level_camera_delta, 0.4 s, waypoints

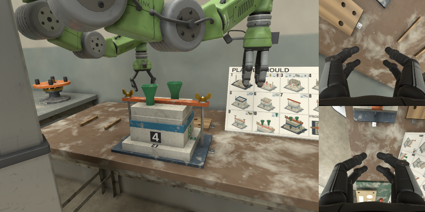R 273 109 581, -1 100 1, 30 0 96, 22, tips 19 -19 147, 18 19 147, -18 19 146, -18 -19 147. L -91 203 1004, 0 100 0, -98 0 -22, 60, tips 19 38 146, 18 -38 146, -18 -37 146, -18 38 146. Base. Camera 371, -1 29 96, 100 4 0

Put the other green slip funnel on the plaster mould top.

done
